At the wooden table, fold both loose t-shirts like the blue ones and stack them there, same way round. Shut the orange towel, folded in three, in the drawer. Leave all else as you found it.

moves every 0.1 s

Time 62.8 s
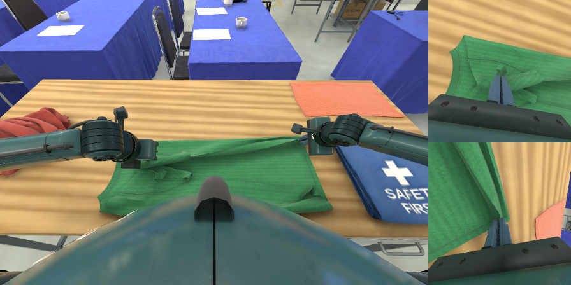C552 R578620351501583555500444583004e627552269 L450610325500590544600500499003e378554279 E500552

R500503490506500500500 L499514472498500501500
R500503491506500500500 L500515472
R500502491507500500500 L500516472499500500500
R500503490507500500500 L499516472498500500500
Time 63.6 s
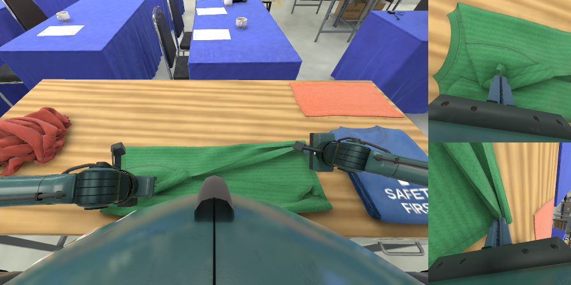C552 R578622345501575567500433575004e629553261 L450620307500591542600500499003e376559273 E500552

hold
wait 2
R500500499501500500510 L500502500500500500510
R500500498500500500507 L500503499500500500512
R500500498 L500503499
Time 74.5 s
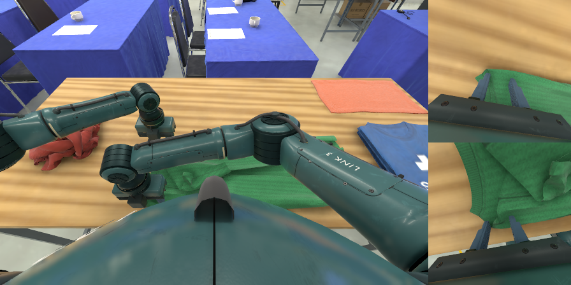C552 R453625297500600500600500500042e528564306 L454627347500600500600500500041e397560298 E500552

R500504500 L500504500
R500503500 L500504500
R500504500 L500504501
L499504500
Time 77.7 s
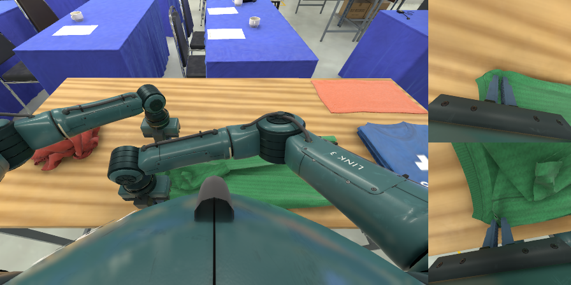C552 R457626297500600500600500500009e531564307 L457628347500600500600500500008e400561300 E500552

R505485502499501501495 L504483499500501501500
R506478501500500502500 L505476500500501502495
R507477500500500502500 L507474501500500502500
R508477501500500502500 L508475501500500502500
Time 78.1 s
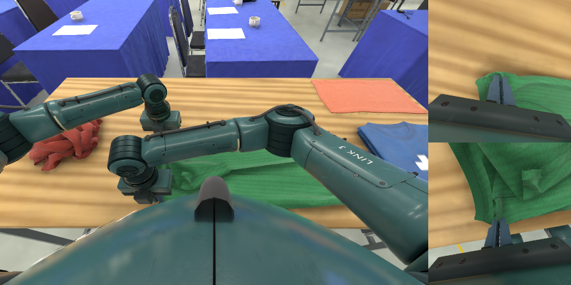C552 R459619297498600500600502500004e535561310 L459620347498600500600502499005e401558301 E500552

R510477501500500502500 L509477501500500503500
R511478501500500503500 L510478501500500503500
R510479500500500503500 L510478501499500503500
R511480500499500503500 L511479501499500503500
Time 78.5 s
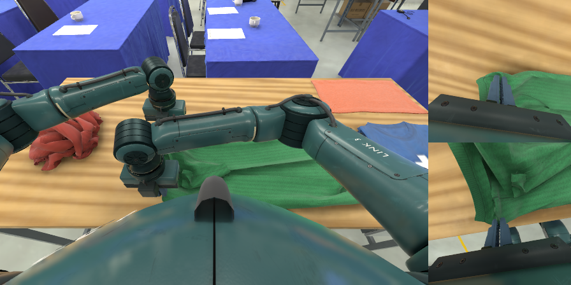C552 R464608297493600500600507500004e541558312 L464609347494600500600506500004e405554305 E500552

R512480501499500503500 L512479501500500504500
R513480501500500503500e518489506 L513480501500500504500
R514480501500500503500e518490505 L514480501500500504500
R515480502500500503500e520493504 L515481501500500504500e517486510
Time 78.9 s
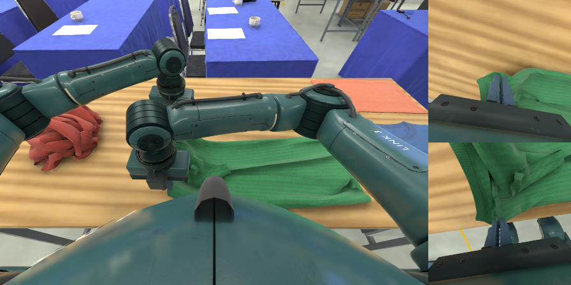C552 R470598297488599500599512500004e549554315 L470600348488599499599512500004e412550309 E500552

R517481501500500503500 L516481501500501504500e517480510
R517482501500500503500 L517482501500500503500e519478510
R516483502500500503500 L517483501500500503500e518479508
R510490501500500502500 L511490501e512486505
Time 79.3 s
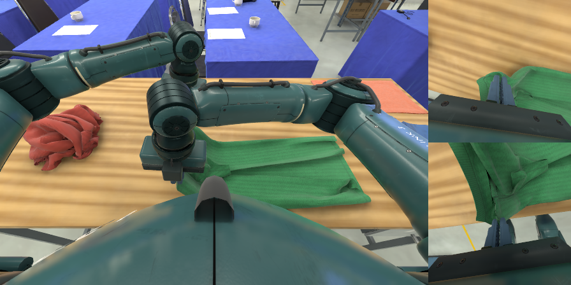C552 R477590298483599500599517500004e558551316 L477592348483599500599517500004e419541314 E500552

hold
hold
hold
hold
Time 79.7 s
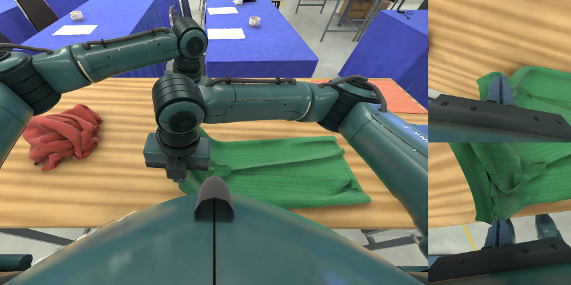C552 R478590298483599500599517500004e559551316 L478591349483599500599517500004e420540314 E500552

hold
hold
R500500500
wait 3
B500498500
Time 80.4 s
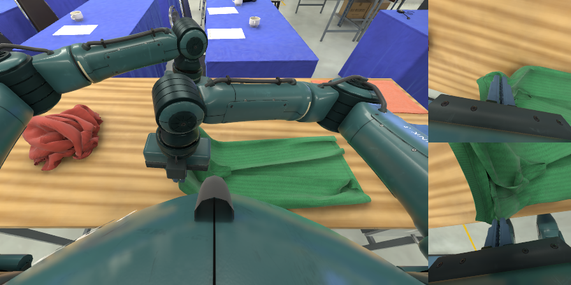C552 R478590298483599500599517500004e559551316 L478591349483599500599517500004e420540314 E500552

B500494500
B501489500
L501499500500500501500 B501484500
B501480500
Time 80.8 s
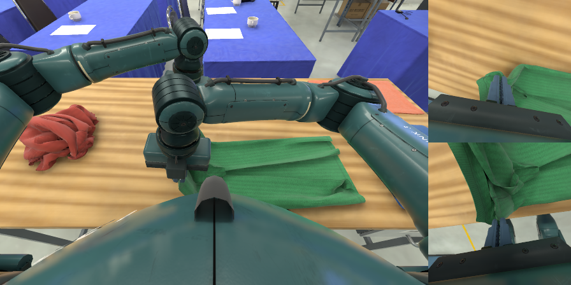C552 R478590298483599500599517500004e558551315 L478591348483598500598517500004e419540314 E500552

B501477500
B501474500
B501470500
B501468500
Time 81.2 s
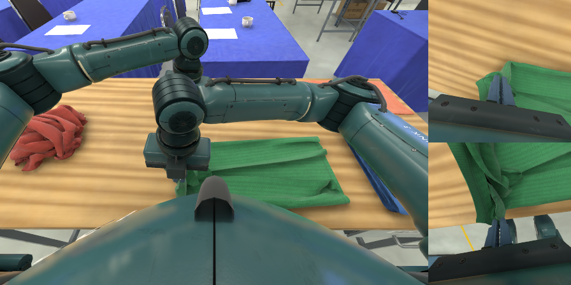C552 R478590298483599500599517500004e557551316 L478591349482598500598518500004e419540314 E500552

R501500500 B502466500
B502464500
B502463500
B502463500
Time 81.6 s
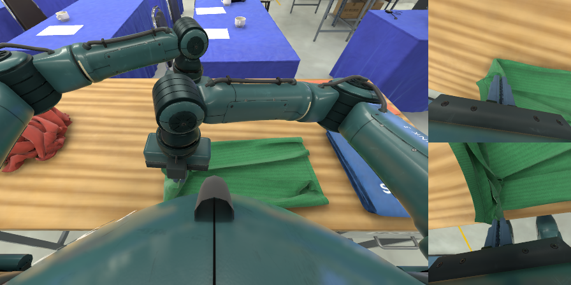C552 R478590298483599500599517500004e557551315 L478591349482598500598518500004e418540314 E500552

B502463500
B501464500
B501465500
B501467500
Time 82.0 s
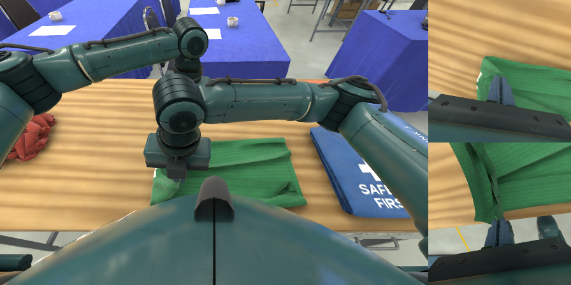C552 R478590298483599500599517500004e557551316 L478591349482598500598518500004e419540314 E500552

B502469500
B502473500
B501476500
B501479500
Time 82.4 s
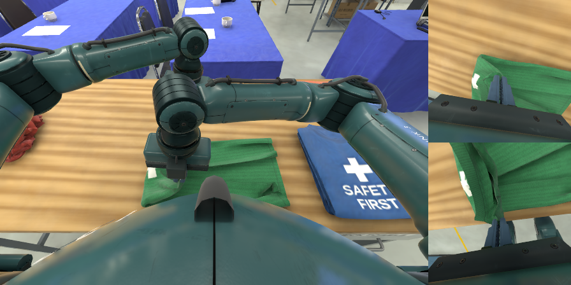C552 R478590298483599500599517500004e558551316 L478591349482598500598518500004e419540314 E500552

B501483500
B500488500
B500493500
L499500499 B500497500
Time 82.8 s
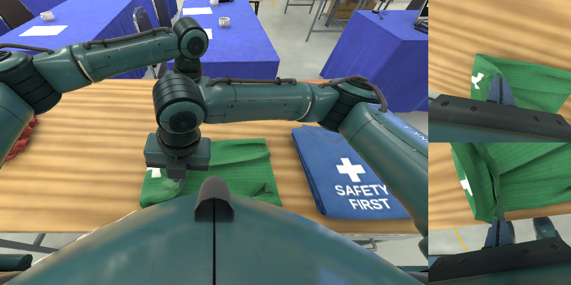C552 R478590298483599500599517500004e559551316 L478591349482598500598518500004e420540314 E500552

hold
hold
hold
hold
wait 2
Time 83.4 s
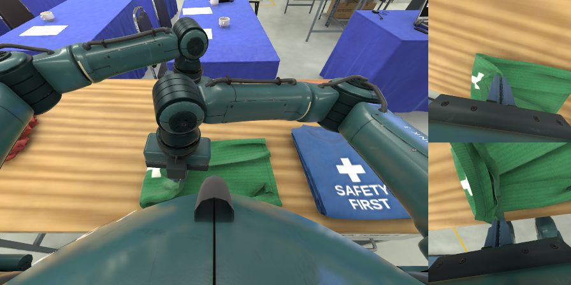C552 R478590298483599500599517500004e559551316 L478591348482598500598518500004e420540314 E500552

R501511500500500505500 L501511501500500505500
R502522500500500509500 L502521501500500509500
R503526501500500511500 L503526501500500511500
R502525501500500511500 L502525501500500511500e521501504
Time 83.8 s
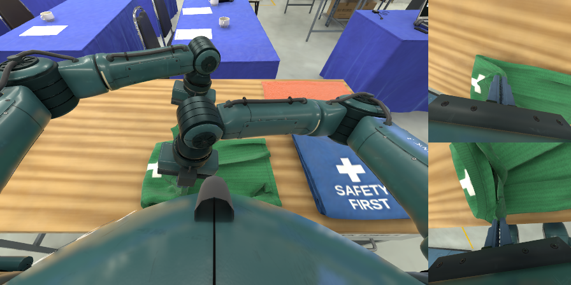C552 R478598299470596500596530500004e566558313 L479600349470595499595530499004e426542315 E500552

R501525500500500511500 L501525501501500511500e522497504
R501523500500500511500 L502522502501500510500
R501514500 L501514501500500506500
R501504500500500502500 L500505500
